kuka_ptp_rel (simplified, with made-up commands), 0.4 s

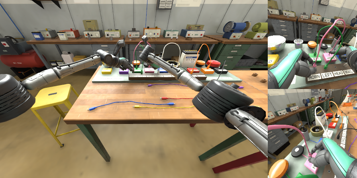R joints 92 8 -67 49 18 -78 130, 808 -119 940, 67 21 -71, 26 -96 -4, 1, tips 14 34 125, 16 57 126, 6 45 64, -10 42 57, -22 41 52. L joints 99 28 -86 69 79 -37 68, 735 10 938, 8 -70 -71, -99 -14 2, 0, tips 14 -36 125, 16 -58 126, 7 -44 67, -10 -42 60, -22 -40 54. Torso joints 170. Base. Head 0 27. Camera 189 0 1222, 77 0 -64, 0 -100 0

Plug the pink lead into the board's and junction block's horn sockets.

R: PTP_REL {A1 0.02, A2 -0.05, A3 -0.02, A4 -0.12, A5 0.01, A6 0.05, A7 -0.01}
R: GRIP(0.0)
R: SET_middle({middle_x 0.0, middle_y -0.3, middle_z 1.0})
R: SET_ring({ring_x 0.0, ring_y -0.5, ring_z 1.0})
R: SET_little({little_x 0.7, little_y -0.8, little_z 1.2})
L: PTP_REL {A1 -0.08, A2 -0.09, A3 -0.01, A4 -0.13, A5 0.00, A6 0.07, A7 -0.06}
L: GRIP(0.0)
